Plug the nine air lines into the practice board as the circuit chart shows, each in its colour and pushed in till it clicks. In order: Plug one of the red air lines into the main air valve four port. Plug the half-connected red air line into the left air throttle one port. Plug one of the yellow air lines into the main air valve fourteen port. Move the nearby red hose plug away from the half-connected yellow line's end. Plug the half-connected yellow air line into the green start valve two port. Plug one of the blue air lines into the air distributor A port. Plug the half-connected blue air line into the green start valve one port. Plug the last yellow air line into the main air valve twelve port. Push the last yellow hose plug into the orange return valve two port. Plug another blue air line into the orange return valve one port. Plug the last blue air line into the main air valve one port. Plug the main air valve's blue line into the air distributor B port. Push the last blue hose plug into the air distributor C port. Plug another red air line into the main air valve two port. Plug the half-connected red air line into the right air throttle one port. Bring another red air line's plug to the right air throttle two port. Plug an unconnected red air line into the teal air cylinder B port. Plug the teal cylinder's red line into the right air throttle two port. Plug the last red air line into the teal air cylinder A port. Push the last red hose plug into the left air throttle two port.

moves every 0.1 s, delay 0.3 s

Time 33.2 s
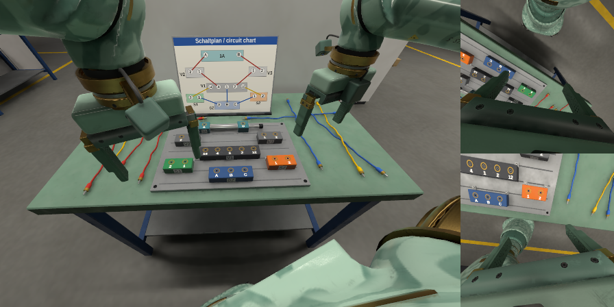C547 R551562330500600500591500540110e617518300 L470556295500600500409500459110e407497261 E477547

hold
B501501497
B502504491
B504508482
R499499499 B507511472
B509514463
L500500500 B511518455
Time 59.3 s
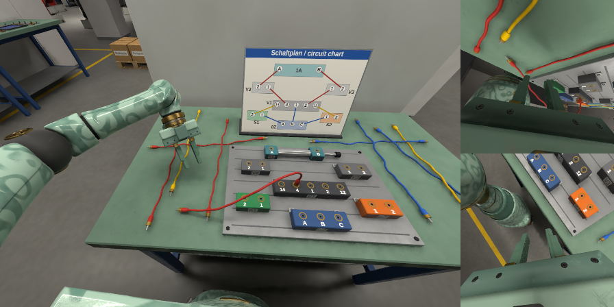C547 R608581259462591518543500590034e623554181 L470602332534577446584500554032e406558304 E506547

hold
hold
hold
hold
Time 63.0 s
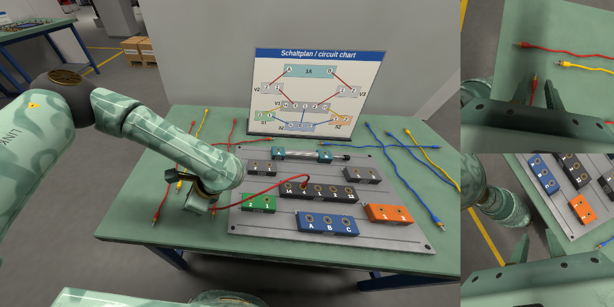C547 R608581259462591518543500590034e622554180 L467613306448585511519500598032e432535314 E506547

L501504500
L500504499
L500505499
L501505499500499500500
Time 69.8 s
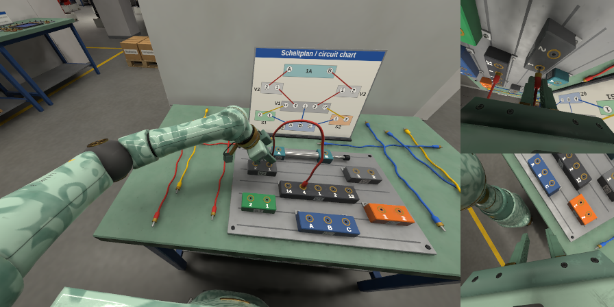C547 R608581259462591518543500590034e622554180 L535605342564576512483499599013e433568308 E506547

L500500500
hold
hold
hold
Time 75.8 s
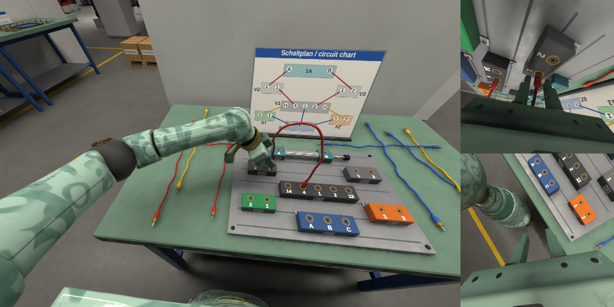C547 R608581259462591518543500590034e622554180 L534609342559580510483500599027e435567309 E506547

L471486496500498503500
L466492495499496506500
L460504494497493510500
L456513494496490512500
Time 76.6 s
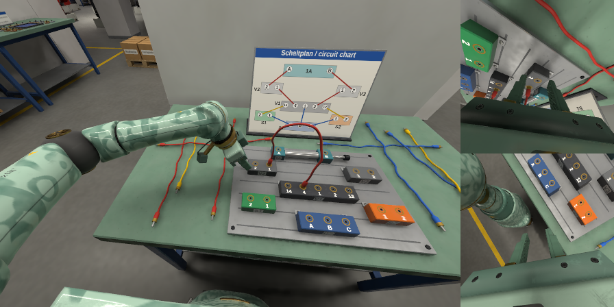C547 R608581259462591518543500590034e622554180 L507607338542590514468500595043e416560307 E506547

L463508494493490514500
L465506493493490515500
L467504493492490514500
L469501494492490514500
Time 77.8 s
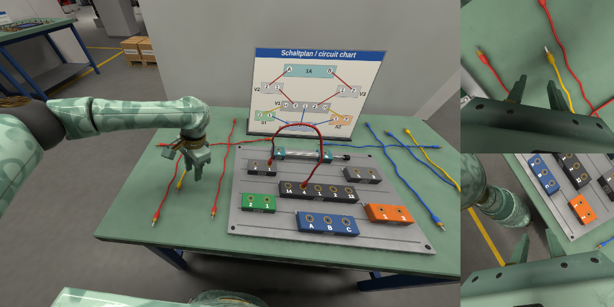C547 R608581259462591518543500590034e622554180 L466611330482597483430500572043e412543309 E506547

L486490498488493511500
L488493499487494510500
L489502499488494510500
L491512499490495508500
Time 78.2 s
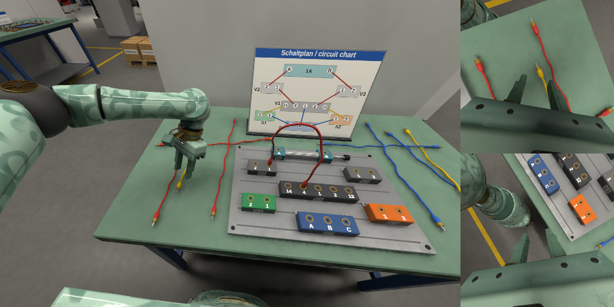C547 R608581259462591518543500590034e622554180 L459607328469588463423499563043e418537311 E506547

L495519499494497504500
L498519499498499502500
L499511499
hold
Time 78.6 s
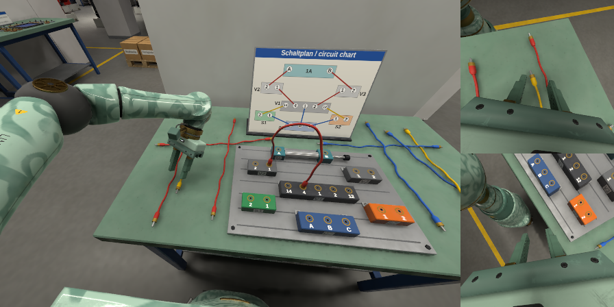C547 R608581259462591518543500590034e622554180 L455611328463577448418500558043e425540313 E506547

hold
L499504496503501498495
L499508492505501496500
L499511492504500496500
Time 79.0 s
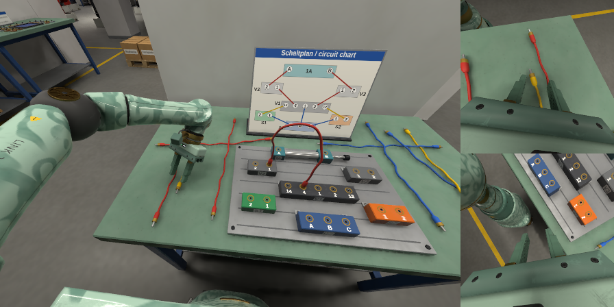C547 R608581259462591518543500590034e622554180 L455614328463577448418499558043e426542313 E506547

L500512495503500497500
L500508498
L500503500
L500500500
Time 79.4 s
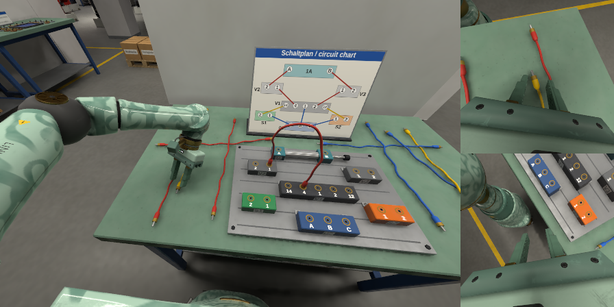C547 R608581259462591518543500590034e623554180 L455619325466581453419500558038e421545312 E506547

hold
hold
L500502500
L500504500
L500505500
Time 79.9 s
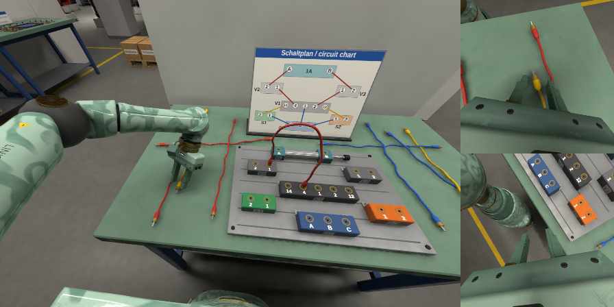C547 R608581259462591518543500590034e622554180 L455620325467582453419500558038e420545312 E506547

L499505499
L499505499
L500504500
L500500500
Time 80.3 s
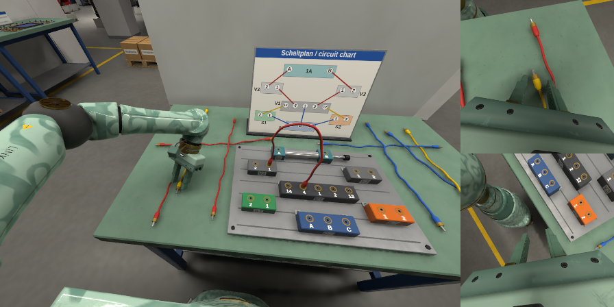C547 R608581259462591518543500590034e622554180 L455622325466582453419500558038e421547312 E506547

hold
hold
hold
hold
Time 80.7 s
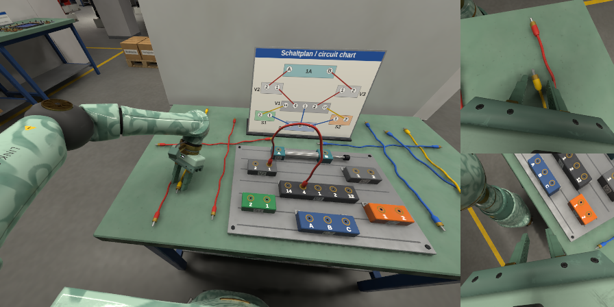C547 R608581259462591518543500590034e622554180 L455622325466582453419500558037e421547312 E506547

hold
L500500500500500500463
hold
hold
hold
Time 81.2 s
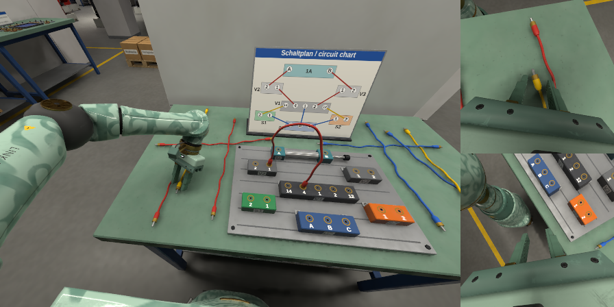C547 R608581259462591518543500590034e622554180 L455622325466582453419500558023e421547312 E506547

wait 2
L500488499501500499500
L500477497502500498500
L499474487505499497500
L498477474507497496500
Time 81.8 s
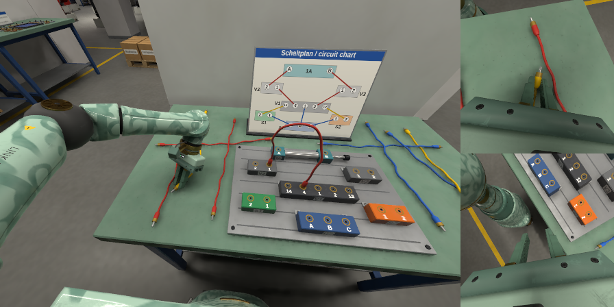C547 R608581259462591518543500590034e622554180 L455622325466582453419500558013e420545312 E506547

L497481463508496494500
L496486456508496493500
L496490460507496494500
L498493470506497496500
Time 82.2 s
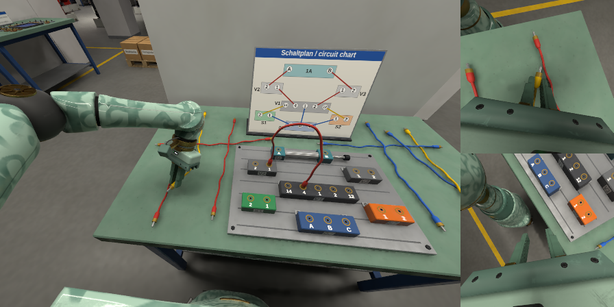C547 R608581259462591518543500590034e622554180 L454611317472588461417499556013e407537307 E506547

L499496483
hold
L500500499
hold
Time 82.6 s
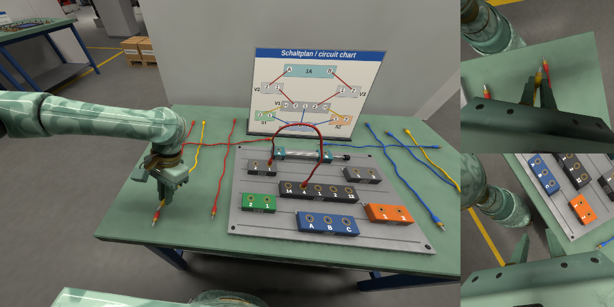C547 R608581259462591518543500590034e623554180 L453607302481593470415500552013e397535302 E506547

L500500500
hold
L499500502 B499499500
L498500503 B497499500
L499499503 B496498500
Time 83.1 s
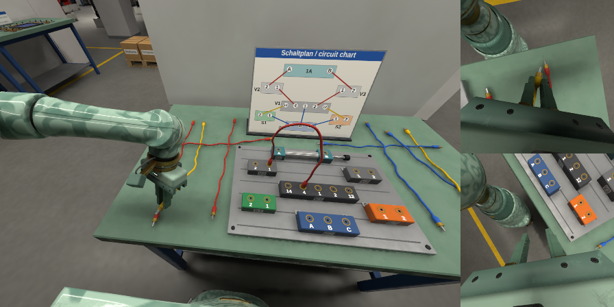C547 R608581259462591518543500590034e622554180 L453607301481593469415500552013e397535302 E506547

L498499503 B496497500
L498499506 B495497500
L498500507 B494497500
L497500507 B493496500
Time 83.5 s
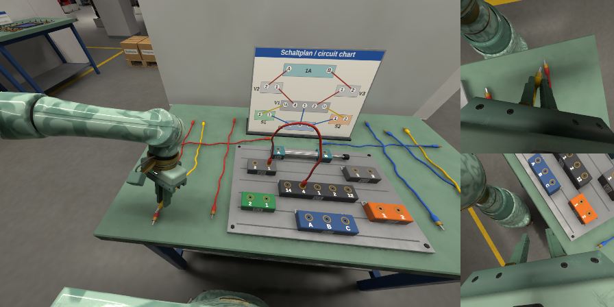C547 R608581259462591518543500590034e623554180 L453607303481593469415500552013e397535301 E506547

L496499508 B492496501
L496499509 B491495501
L496500510 B490495500
L496500511501500500500 B489494500
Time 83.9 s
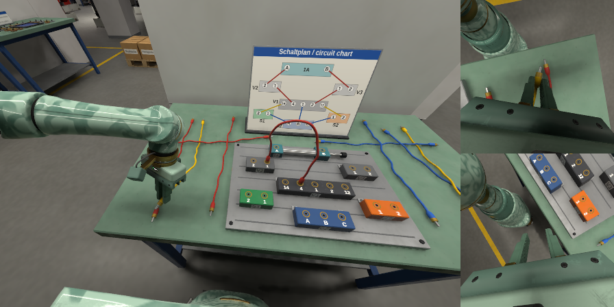C547 R608581259462591518543500590034e623554179 L452607306481593469415500552013e397535301 E506547

L495499511 B489494500
L495499512 B489494500
L495500513 B488493500
L495500514 B487493501
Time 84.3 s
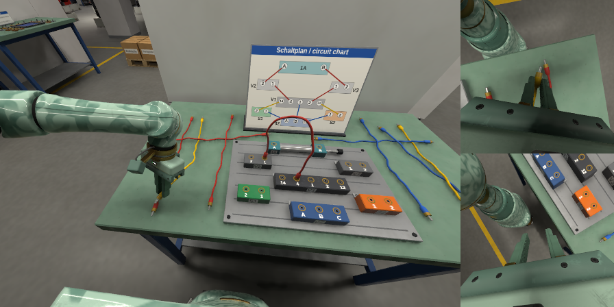C547 R608581259462591518543500590034e623554179 L450607311481593469415500552013e397535301 E506547

L495499513 B486493501
L494499513 B486493500
L494500514 B486492500
L495500515 B486492501
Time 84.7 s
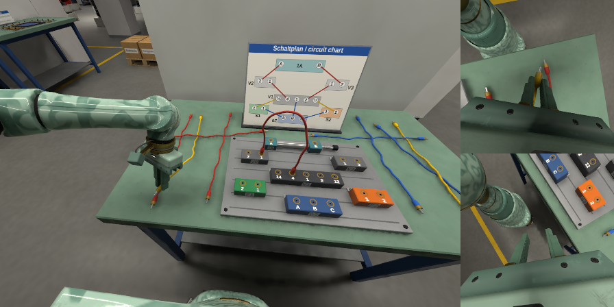C547 R607581259462591518543500590034e623554179 L447607317481593469415500552013e397535301 E506547

L495499516 B486492501
L494499515500501500500 B486492500
L494500515 B485492500
L494500515 B485492500
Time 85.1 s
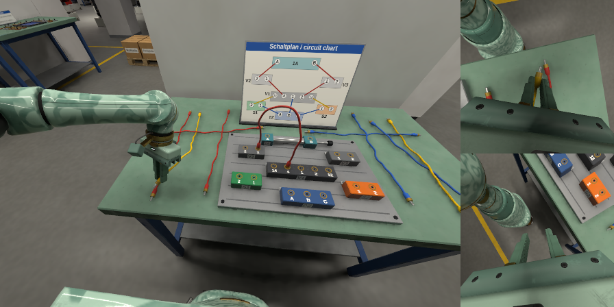C547 R607581259462591518543500590034e623554179 L445607323481593469415500552013e398535301 E506547

L494499515 B485492501
L494499515 B486492501
L495500515 B486492500
L495500515 B486493500
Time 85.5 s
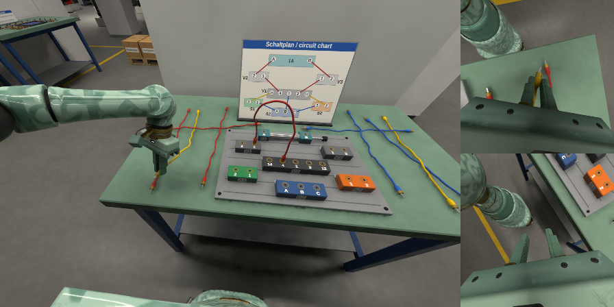C547 R608581259462591518543500590034e623554179 L442607330481593469415500553013e400536302 E506547

L495499514 B486493500
L494499513 B487493501
L495500513 B487493501
L496500513 B488493500
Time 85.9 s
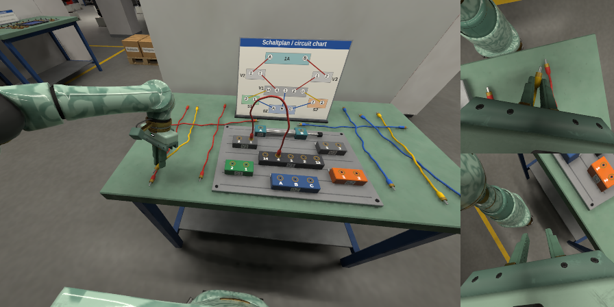C547 R607581259462591518543500590034e623554179 L439607337481593469415500553013e402537304 E506547

L495499512 B489493500
L495499512501501500500 B489494500
L496500511 B489495500
L496500509 B490495500
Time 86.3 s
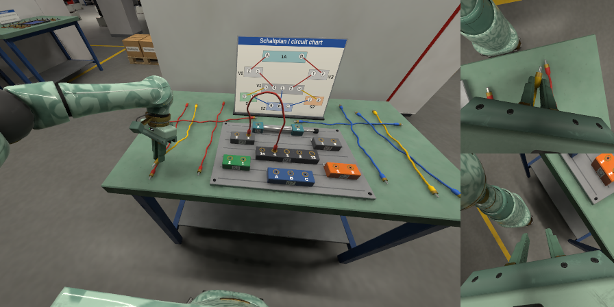C547 R608581259462591518543500590034e623554179 L437607343481593469415500553013e405538305 E506547

L496500509 B491495501
L497500508 B492496501
L498499507 B493496500
L497499506 B494496500
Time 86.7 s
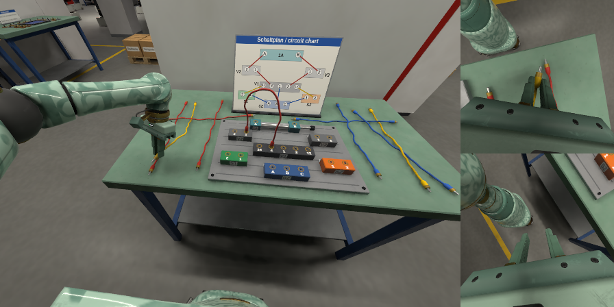C547 R608581259462591518543500590034e623554179 L435607348481593470415500553013e407538307 E506547

L498500505 B495497500
L499500505 B496498500
L498500504 B497498500
B498499500
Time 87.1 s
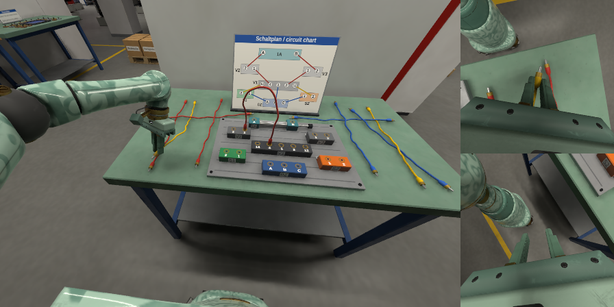C547 R608581259462591518543500590034e622554179 L434607351481593470415500553013e408539308 E506547

L500499501
B499500500
hold
hold
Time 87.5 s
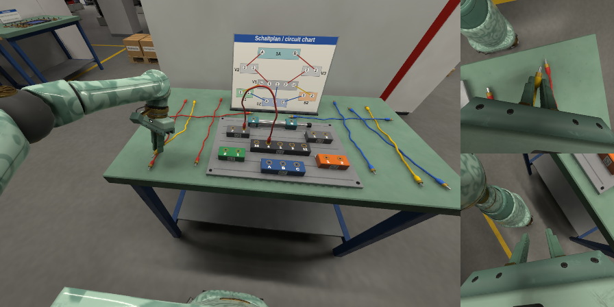C547 R607581259462591518543500590034e622554180 L434607352480593470415500553013e409539308 E506547

hold
hold
L498496487503499498500
L497492472506497496500
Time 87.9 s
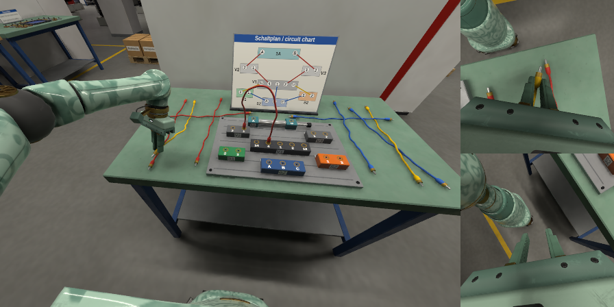C547 R608581259462591518543500590034e622554180 L434607352480593470415500553013e409539308 E506547

L495489460508496495500
L494488454509496494500
L494488452510496493500
L495488452510495493500
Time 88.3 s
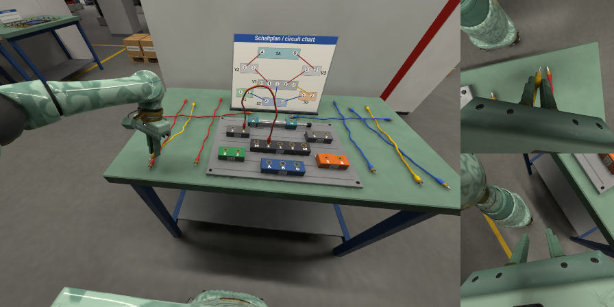C547 R608581259462591518543500590034e623554180 L433604342486596478414499550013e395536301 E506547

L497487452510495494500
L501486455512495494500
L513487468513494493500
L526489484514494493500
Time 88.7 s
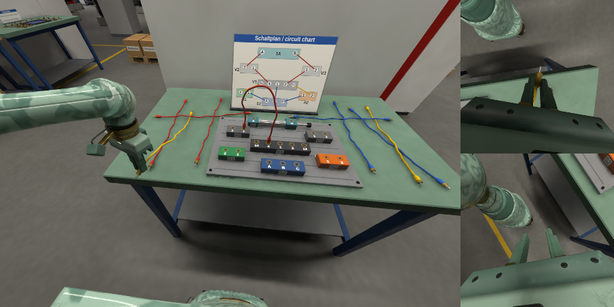C547 R608581259462591518543500590034e623554180 L431599321496600494410499544013e376535282 E506547

L538492504514495494500
L546495518513496494500
L548496525512496495500
L547496528512496495500
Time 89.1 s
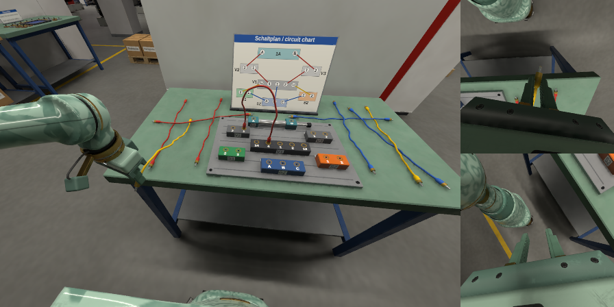C547 R608581259462591518543500590034e623554180 L442594314505599516407499536013e373535277 E506547

L547496528512496495500
L547496528512496496500
L547496528512496496500
L546496528512496496500
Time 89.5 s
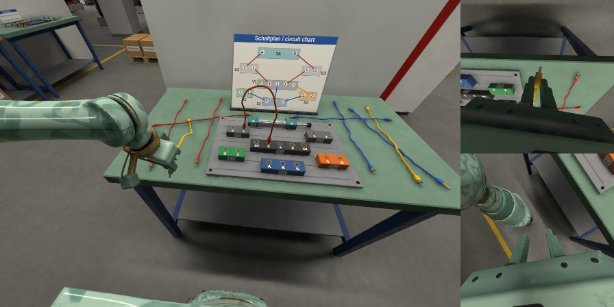C547 R608581259462591518543500590034e622554180 L462593326510594533405500530013e387534293 E506547

L545496528513496497500
L546496528513496497500
L546496528512496497500
L545496528513496497500e544504514
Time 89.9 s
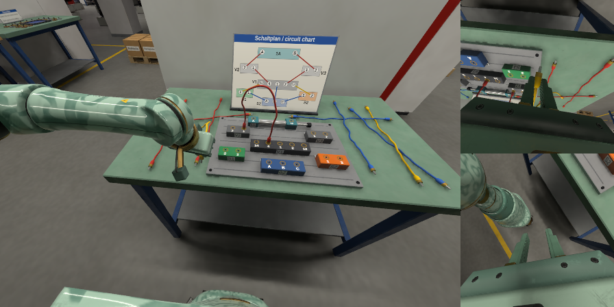C547 R608581259462591518543500590034e622554180 L483591338512586550403500524013e405535306 E506547

L544498529513496497500e546506511
L542501531513496498500e546511508
L540505533513496498500e545515505
L539508533513497498500e543517501
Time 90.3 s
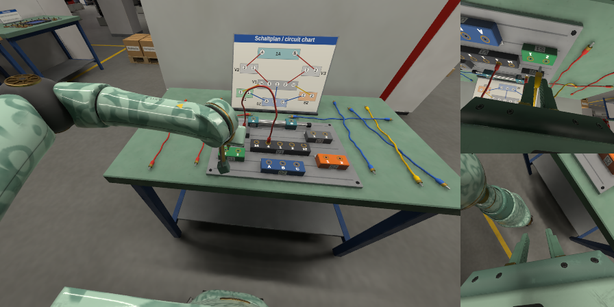C547 R608582259462591518543500590034e622554180 L503590351512575565401500517013e425537313 E506547

L535511532513497498500e543518498
L530513528512497499500
L519517518508498500500
L507518508
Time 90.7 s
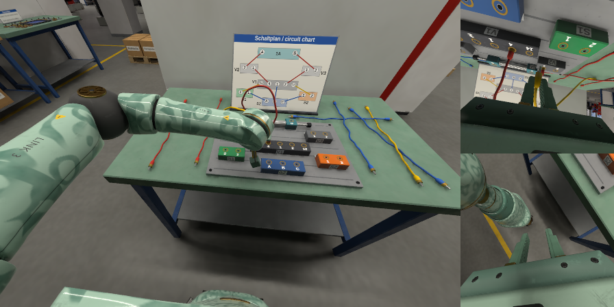C547 R608581259462591518543500590034e622554180 L520594366509561578401500511013e445544314 E506547

L500511503501500500500
hold
hold
hold
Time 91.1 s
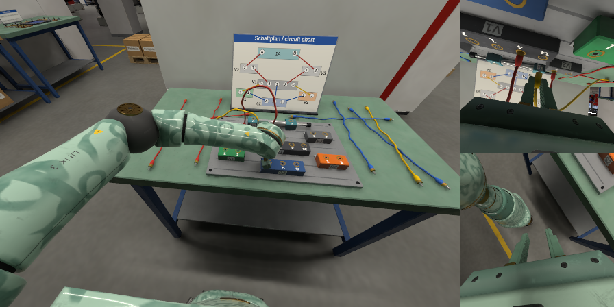C547 R608581259462591518543500590034e622554180 L525601371508556583400500510013e453550313 E506547

L499500500
L499502500
L500504499
L500505499
L500505499
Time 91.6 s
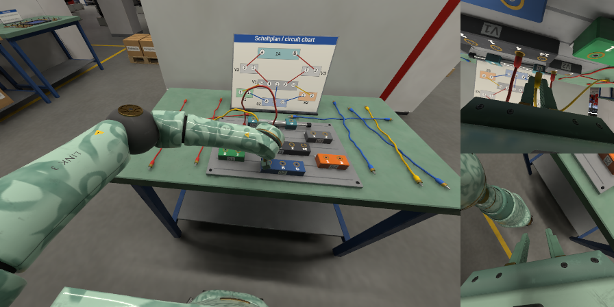C547 R608581259462591518543500590034e622554180 L525601371508556583400500510013e453550313 E506547

L500505499
L500505499
L500505500
L500505500
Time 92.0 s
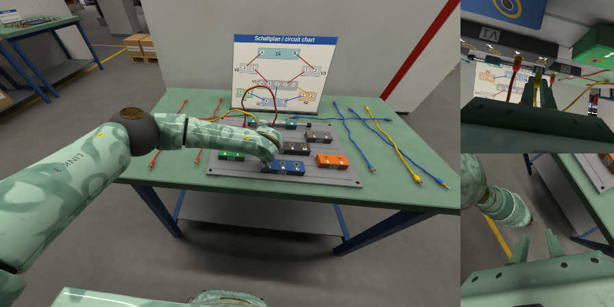C547 R608581259462591518543500590034e622554180 L525603371508556583400500509013e453552312 E506547

L500505500
L500504499
L500504499
hold
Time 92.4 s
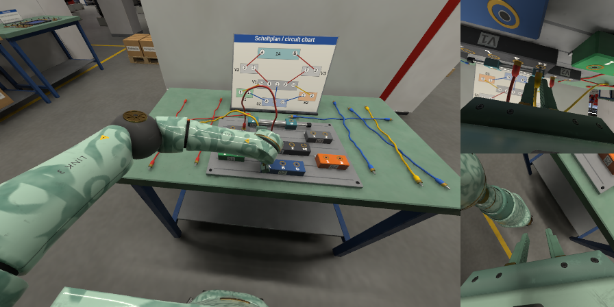C547 R608581259462591518543500590034e622554180 L525606371508556583400500509013e454553312 E506547

hold
L500507500
L500512500
L500513500e502504499
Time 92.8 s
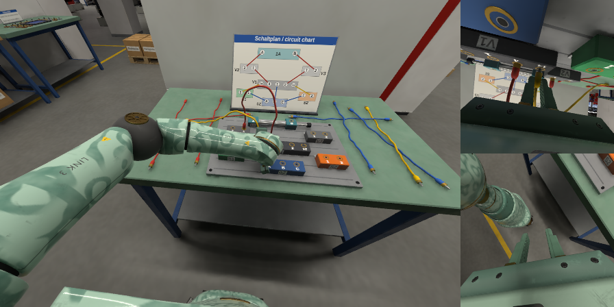C547 R608581259462591518543500590034e622554180 L525606371508555583400500509013e454554312 E506547

L500516500e502504499
L500515500e502504499
hold
hold
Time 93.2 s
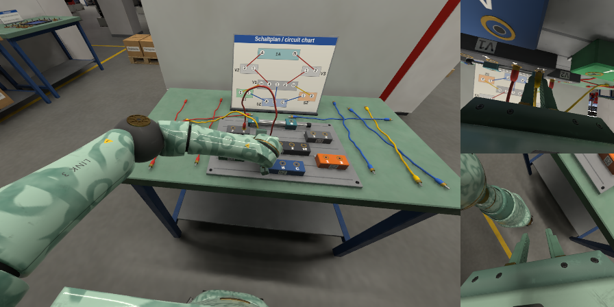C547 R608581259462591518543500590034e623554180 L525608372508554584400500509013e455555312 E506547

L500509499
L500505499
L501502499
L501499499
hold
